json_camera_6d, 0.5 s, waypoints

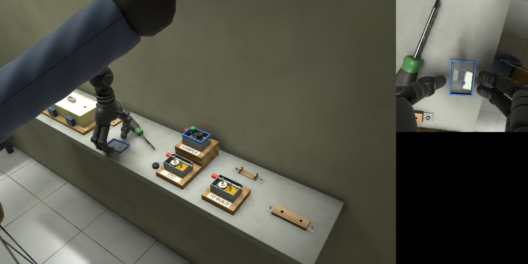R -297 37 1203, 3 80 60, -50 53 -68, 59, tips 0 -42 168, 15 40 169, -15 40 169. Base. Camera 758, -4 -80 -60
{"arm": {"position": [-0.297, 0.037, 1.203], "rotation": [0.863, 0.278, -0.422, -0.504, 0.531, -0.681], "gripper": 0.059, "thumb": [0.000, -0.042, 0.168], "index": [0.015, 0.040, 0.169], "middle": [-0.015, 0.040, 0.169]}, "base": [0.000, 0.000, 0.000]}

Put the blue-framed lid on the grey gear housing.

{"arm": {"position": [-0.297, 0.048, 1.212], "rotation": [0.863, 0.272, -0.426, -0.504, 0.535, -0.678], "gripper": 0.051, "thumb": [0.000, -0.037, 0.166], "index": [0.015, 0.036, 0.166], "middle": [-0.015, 0.036, 0.166]}, "base": [0.000, 0.000, 0.000]}
